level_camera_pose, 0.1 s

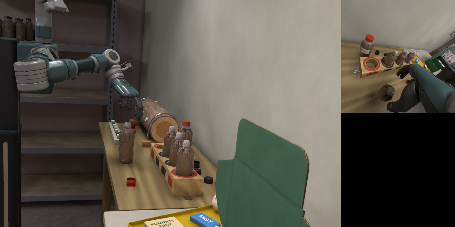R -137 300 1414, 0 100 0, 81 0 -58, 75, tips 15 2 124, 24 92 125, 7 92 125, -10 40 66, -21 39 59. Base. Camera 489, 1 20 98, 100 -7 0
R466575604500600500581500442075t500500500i500500500m500500500r500500500l500500500 B500500500

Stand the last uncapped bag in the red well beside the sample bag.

R465577604500600501581500442075l500500499
